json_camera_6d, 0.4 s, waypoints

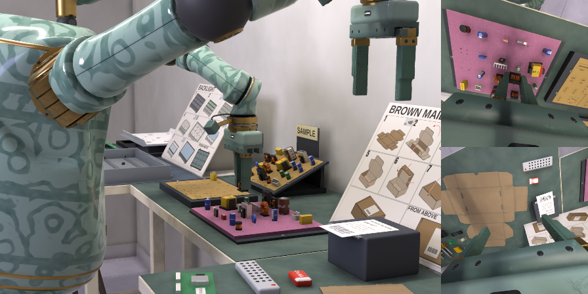R 229 -82 936, 0 99 14, -28 -14 95, 110. L 51 81 1475, 1 99 15, -38 -13 92, 23. Base. Camera 374, 0 -99 -14
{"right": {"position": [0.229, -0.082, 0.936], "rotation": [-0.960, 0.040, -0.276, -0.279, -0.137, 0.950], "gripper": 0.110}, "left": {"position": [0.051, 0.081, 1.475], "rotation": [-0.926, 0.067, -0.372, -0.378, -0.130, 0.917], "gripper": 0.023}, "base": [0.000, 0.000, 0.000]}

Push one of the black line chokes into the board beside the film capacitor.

{"right": {"position": [0.228, -0.082, 0.936], "rotation": [-0.960, 0.040, -0.276, -0.279, -0.136, 0.951], "gripper": 0.110}, "left": {"position": [0.006, 0.062, 1.616], "rotation": [-0.926, 0.057, -0.373, -0.378, -0.134, 0.916], "gripper": 0.000}, "base": [0.000, 0.000, 0.000]}
